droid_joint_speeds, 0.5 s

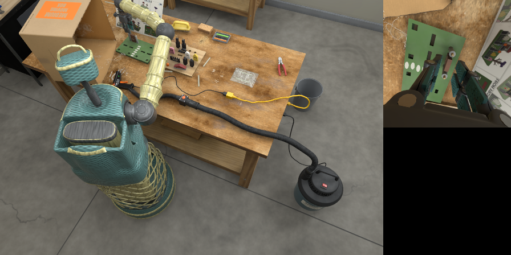R joints 107 16 73 68 -70 -85 -15, 905 4 1017, 0 -1 -100, 89 -45 1, 30. Torso joints 587. Base. Camera -813 -591 2486, 50 6 -86, 2 -100 -6

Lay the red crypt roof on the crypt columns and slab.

[0.09, 0.49, -0.01, 0.65, -0.09, 0.04, 0.02, 0.69, 0.001, 0.000, 0.000, 0.000]
